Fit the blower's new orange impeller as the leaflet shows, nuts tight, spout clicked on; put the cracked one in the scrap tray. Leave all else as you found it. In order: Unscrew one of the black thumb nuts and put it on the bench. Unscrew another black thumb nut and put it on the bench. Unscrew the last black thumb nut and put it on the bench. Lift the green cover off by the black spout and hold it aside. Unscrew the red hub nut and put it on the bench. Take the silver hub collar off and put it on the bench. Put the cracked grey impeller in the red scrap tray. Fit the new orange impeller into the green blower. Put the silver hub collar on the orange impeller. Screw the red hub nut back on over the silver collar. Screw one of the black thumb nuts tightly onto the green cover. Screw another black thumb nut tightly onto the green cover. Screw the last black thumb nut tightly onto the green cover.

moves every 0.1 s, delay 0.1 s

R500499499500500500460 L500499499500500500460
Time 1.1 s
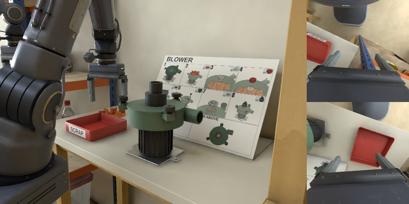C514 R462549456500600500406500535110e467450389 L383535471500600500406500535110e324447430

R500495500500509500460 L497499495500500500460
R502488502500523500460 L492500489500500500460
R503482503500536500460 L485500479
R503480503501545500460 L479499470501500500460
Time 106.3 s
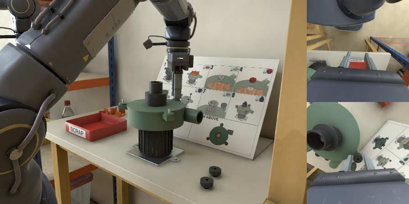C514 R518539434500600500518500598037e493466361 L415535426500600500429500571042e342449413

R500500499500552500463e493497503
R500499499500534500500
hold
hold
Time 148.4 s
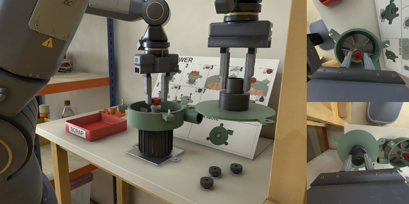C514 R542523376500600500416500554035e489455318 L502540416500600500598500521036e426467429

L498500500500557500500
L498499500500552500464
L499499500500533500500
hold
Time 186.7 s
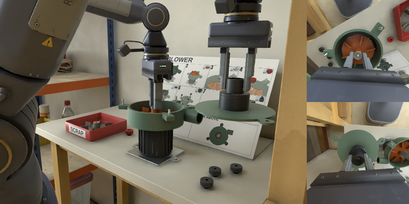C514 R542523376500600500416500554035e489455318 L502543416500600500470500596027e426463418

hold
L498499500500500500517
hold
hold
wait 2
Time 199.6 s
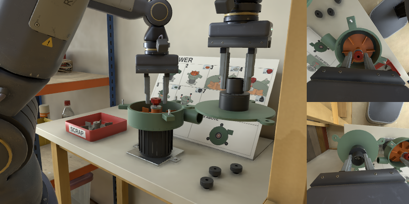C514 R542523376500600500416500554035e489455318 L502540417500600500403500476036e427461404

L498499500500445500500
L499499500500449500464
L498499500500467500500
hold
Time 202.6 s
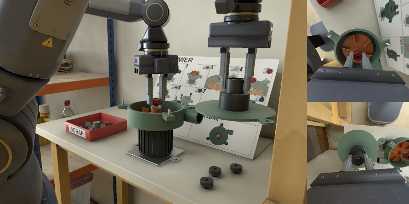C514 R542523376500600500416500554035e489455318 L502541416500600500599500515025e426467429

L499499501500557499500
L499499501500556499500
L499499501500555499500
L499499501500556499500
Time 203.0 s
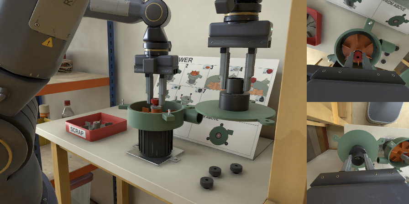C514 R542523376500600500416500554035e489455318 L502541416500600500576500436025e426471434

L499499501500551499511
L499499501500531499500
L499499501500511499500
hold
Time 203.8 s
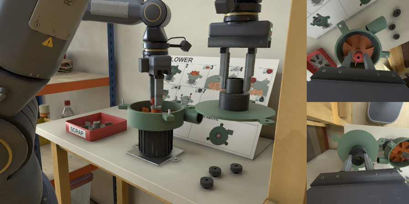C514 R542523376500600500416500554035e489455318 L502541417500600500526500404036e426473437

hold
hold
L498499500500476500500
L498499500500453500500
L498499499500446500500
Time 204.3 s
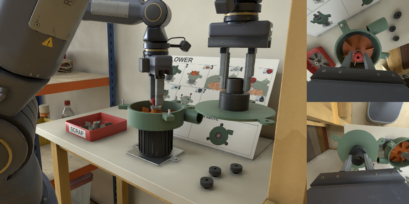C514 R542523376500600500416500554035e489455318 L502541417500600500550500413036e426471435

L498499499500445500500
L499499500500443500500
L499499500500445500500
L498499500500446500500
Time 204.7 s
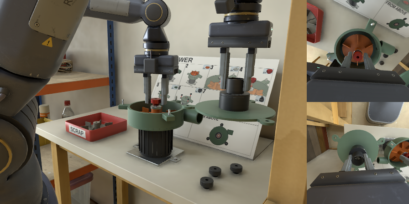C514 R542523376500600500416500554035e489455318 L502541416500600500598500479036e426468430

L498499500500445500500
L498499500500444500500
L499499500500444500500
L499499500500444500500
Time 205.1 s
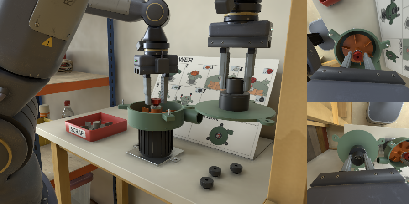C514 R542523376500600500416500554035e489455318 L502541416500600500581500559036e426465424

L499499500500445500500
L498499500500444500500
L498499500500444500500
L498499500500444500500
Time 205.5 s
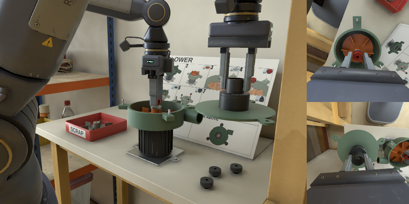C514 R542523376500600500416500554035e489455318 L502541417500600500509500600036e426463419

L499499500500445500500
L499500500500445500500
L498500500500446500500
L498499500500445500500
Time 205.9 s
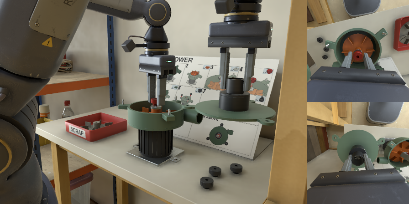C514 R542523376500600500416500554035e489455318 L502541417500600500432500573036e426462412

L499499500500444499500
L499499500500444499500
L498499500500445500500
L498499500500444500500
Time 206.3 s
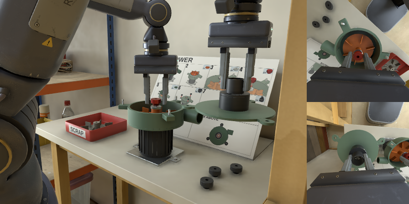C514 R542523376500600500416500554035e489455318 L502541417500600500400500497036e427461406

L499500499500445500500
L499500499500445500500
L499499500500448500464
L498499501500468500500
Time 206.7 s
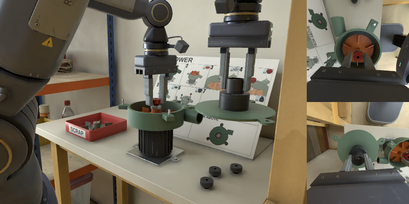C514 R542523376500600500416500554035e489455318 L502541416500600500435500424036e428462399

L498499500500489500500
hold
hold
hold
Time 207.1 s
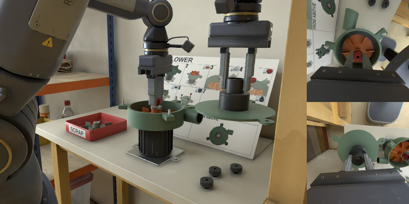C514 R541523376500600500416500554035e489455318 L502541416500600500451500413025e428462398

hold
hold
L499499501500524499500
L499499501500547499500
L499499501500554500500
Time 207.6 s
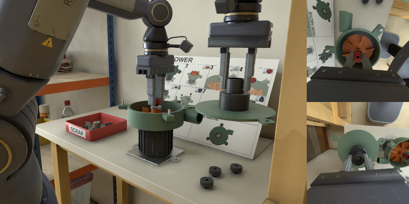C514 R542523376500600500416500554035e489455318 L502541416500600500424500435025e427461401

L499499500500556499500
L499499500500557499500
L499499500500556500500
L499499500500556499500
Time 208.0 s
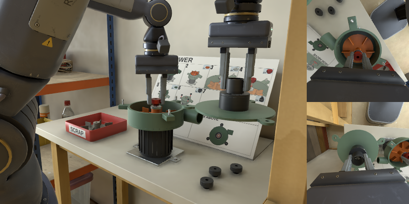C514 R542523376500600500416500554035e489455318 L502541416500600500401500513025e427461408

L499499500500556499500
L499499501500556500500
L499499501500556500500
L499499501500556499500
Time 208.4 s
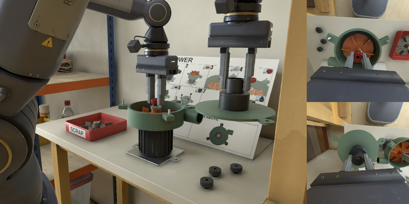C514 R541523376500600500416500554035e489455318 L502541416500600500445500584025e426462415

L499499501500555499500
L499499501500556500500
L499499501500555500500
L499499501500556499500
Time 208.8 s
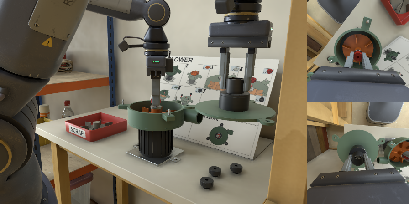C514 R542523376500600500416500554035e489455318 L502541416500600500526500597025e426464421

L499499501500556499500
L499499501500556500500
L499499501500554500500
L499499501500556499500
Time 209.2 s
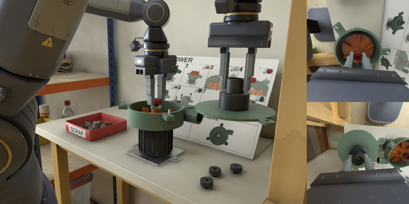C514 R542523376500600500416500554035e489455318 L502541416500600500589500545025e426466427

L499499501500556499500
L499499501500556500500
L499499501500555500500
L499499501500555499500
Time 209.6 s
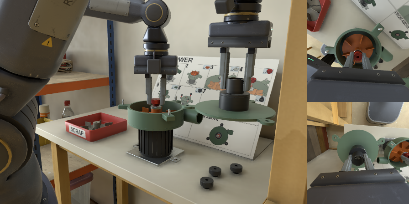C514 R541523376500600500416500554035e489455318 L502541416500600500593500463025e426469432

L499499501500556499500
L499499501500556499500
L499499501500552499511
L499499501500532499500
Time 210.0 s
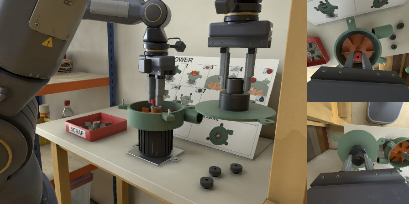C514 R542523376500600500416500554035e489455318 L502541416500600500535500406025e426472436

hold
L499499501500501500500
hold
hold
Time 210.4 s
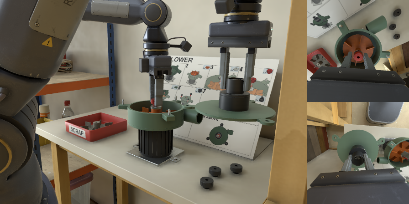C514 R542523376500600500416500554035e489455318 L502541417499600500526500404036e427473437

L498500499500500499500
hold
hold
L499499500500476500500
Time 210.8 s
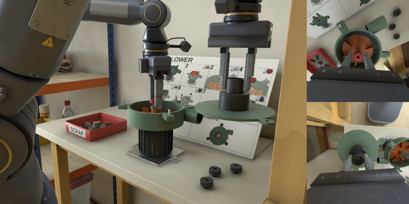C514 R542523376500600500416500554035e489455318 L502541416500600500526500404036e426473437

L499499500500453500500
L499498499500446500500
L499498499500444500500
L498499500500444500500
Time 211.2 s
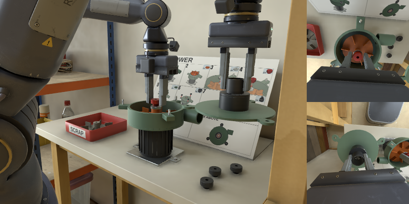C514 R542523376500600500416500554035e489455318 L502541416500600500586500449036e426469432

L498500500500445500500
L499499500500446500500
L499499500500445500500
L498499500500445499500
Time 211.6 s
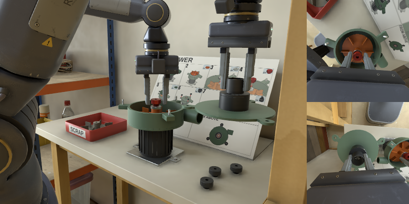C514 R542523376500600500416500554035e489455318 L502541416500600500595500531036e426466427

L498499500500445499500e500496492
L498499500500445500500
L499499500499443500500
L499499500500443500500
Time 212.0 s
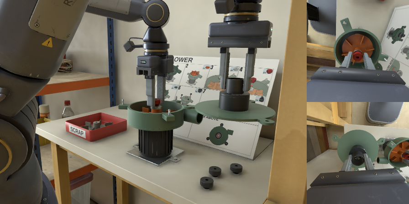C514 R542523376500600500416500554035e489455318 L502541416500600500539500592036e425464423

L498499500500445500500
L499499500500445500500
L499499500500445500500
L498500500500445500500
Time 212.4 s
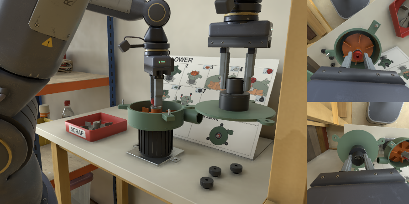C514 R542523376500600500416500554035e489455318 L502541417500600500459500591036e426462416

L498500500500444500500
L498499499500445499500
L499499500500445499500
L499499500500445500500
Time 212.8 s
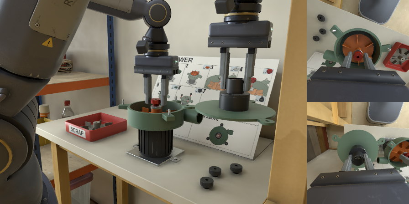C514 R542523376500600500416500554035e489455318 L502541416500600500404500529036e426461410

L499499500499444500500
L498499500500445500500
L498500500500444500500
L499500500500444500500
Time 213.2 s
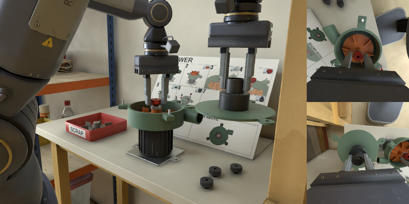C514 R542523376500600500416500554035e489455318 L502541416500600500415500448036e427461403

L498499500500448500464
L498499500500468499500
L498499500500489499500
L499499500
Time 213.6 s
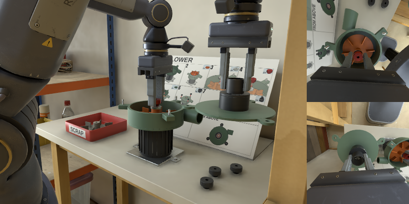C514 R542523376500600500416500554035e489455318 L502541416500600500451500413025e428461399

hold
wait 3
L499499500501524500500
L499499500501547500500
L499499500500554500500
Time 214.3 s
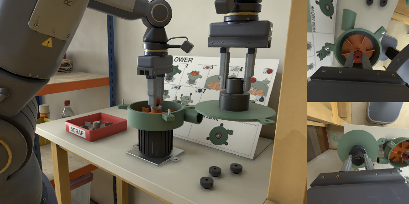C514 R542523376500600500416500554035e489455318 L502541416500600500431500427025e427461402

L499499500500556500500
L499499500500555500500
L499499500500557500500
L499499500500556500500
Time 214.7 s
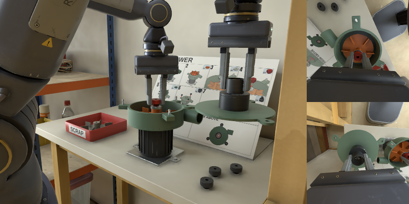C514 R542523376500600500416500554035e489455318 L502541416500600500400500503025e426461409

L499499500500556500500
L499499500500555500500
L499499500500555500500
L499499500500556500500
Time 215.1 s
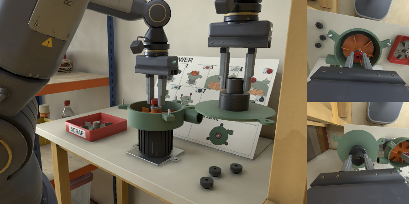C514 R542523376500600500416500554035e489455318 L502541416500600500436500577025e426462416

L499499500500555500500
L499499501500556500500
L499499501500555500500
L499499501500555500500
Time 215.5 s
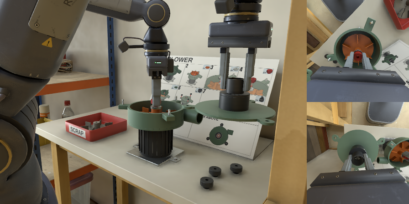C514 R542523376500600500416500554035e489455318 L502541416500600500515500599025e426464422

L499499501500556500500
L499499501500555500500
L499499501500556500500
L499499501500555500500
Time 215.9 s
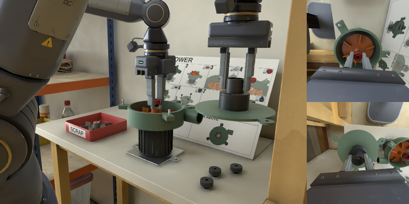C514 R542523376500600500416500554035e489455318 L502541416500600500585500553025e426466427

L499499501500555500500
L499499501500555499500
L499499501500556499500
L499499501500555500500
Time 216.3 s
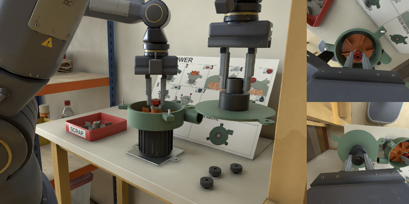C514 R542523376500600500416500554035e489455318 L502541416500600500596500472025e426469432

L499499501500555499500
L499499501500556499500
L499499501500552499511
L500499501500533499500
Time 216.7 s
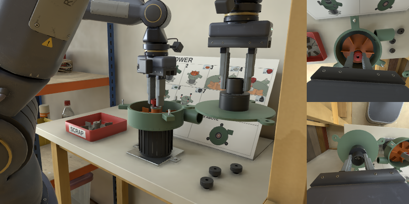C514 R542523376500600500416500554035e489455318 L502541416500600500544500410025e427473437

hold
hold
hold
L498499500500500500500
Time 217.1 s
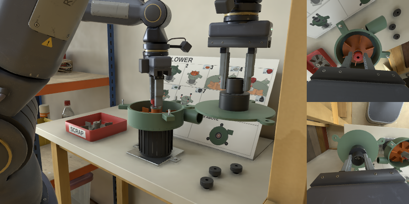C514 R542523376500600500416500554035e489455318 L502541417500600500526500404036e427473437

hold
hold
hold
L498500499500476500500
L498500499500452500500
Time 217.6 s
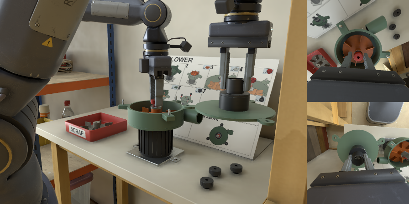C514 R542523376500600500416500554035e489455318 L502541417500600500539500408036e426473437

L498499499500443500500
L499499500500444500500
L499499500500444500500
L498499500500445500500
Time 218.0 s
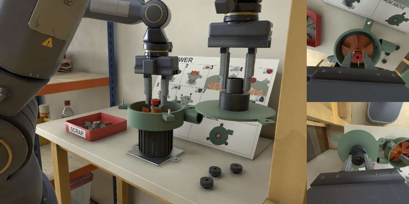C514 R542523376500600500416500554035e489455318 L502541416500600500595500470036e426469431

L498499500500444500500
L499499500500443500500
L499499500500444499500
L498499500500443499500
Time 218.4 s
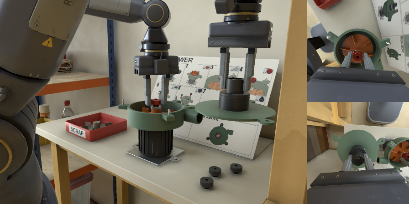C514 R542523376500600500416500554035e489455318 L502541416500600500586500551036e426466426

L498499500500443500500
L499499499499444500500
L499499499499443500500
L498499500500444500500
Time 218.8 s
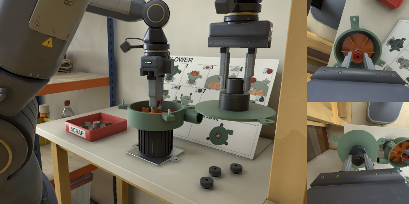C514 R542523376500600500416500554035e489455318 L502541416500600500516500599036e426463420

L498499500500444500500
L498499500500443500500
L499499500500444500500
L499500500500444500500
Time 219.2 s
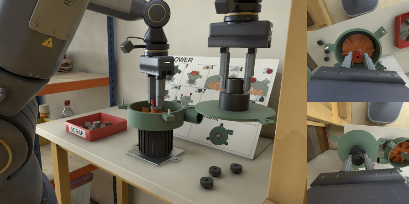C514 R542523376500600500416500554035e489455318 L502541416500600500436500577036e426462414

L499500500500444500500
L498499500500443500500
L498499500500444500500
L498499500500447499464
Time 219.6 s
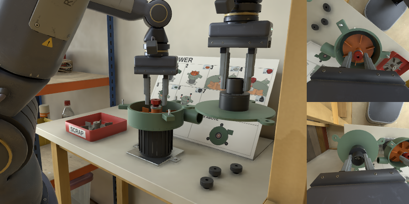C514 R542523376500600500416500554035e489455318 L502541416500600500400500503036e427461407

L499499500500467499500
L499499500500490500500
hold
L498499500500500500500
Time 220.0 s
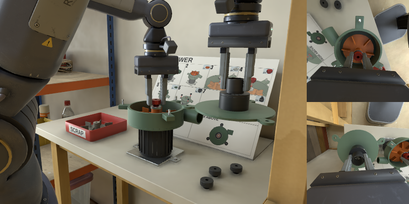C514 R541523376500600500416500554035e489455318 L502541416500600500404500474025e427461405

hold
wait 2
L499499500500523500500
L499499500500546500500
L499499500500555499500
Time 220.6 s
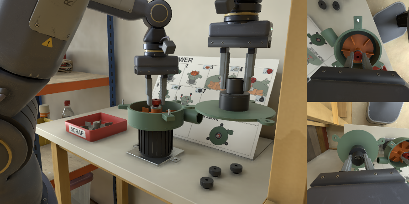C514 R542523376500600500416500554035e489455318 L502541416500600500400500496025e427461408

L499499500500556499500
L499499500500556500500
L499499500500555500500
L499499500500555500500
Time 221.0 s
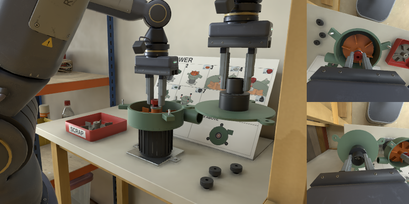C514 R541523376500600500416500554035e489455318 L502541416500600500431500572025e426462414

L499499500500555500500
L499499500500555500500
L499499500500555500500
L499499500500553500500
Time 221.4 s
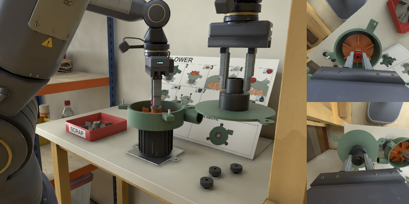C514 R542523376500600500416500554035e489455318 L502541416500600500507500600025e426464421

L499499500500554500500
L499499500500554500500
L499499500500556500500
L499499500500555500500
